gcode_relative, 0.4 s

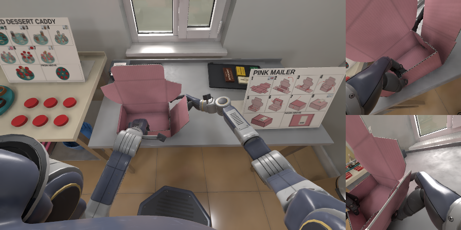R 532 81 822, -41 76 -50, 87 50 4, 96, tips 14 -13 123, 24 105 124, 6 106 125, -10 41 66, -21 39 59. L 372 193 813, 7 1 -100, -97 -24 -7, 0, tips 15 -41 123, 26 -52 125, 5 -53 124, -11 -43 56, -22 -42 51. Base. Head 10 57. Camera 100 12 1429, 54 10 -83, 18 -98 0

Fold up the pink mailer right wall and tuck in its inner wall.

T1 G91 G1 X-22.8 Y22.8 Z4.3 A-0.2 B9.9 C-2.4 S96.0
T2 G91 G1 X0.0 Y0.3 Z-0.1
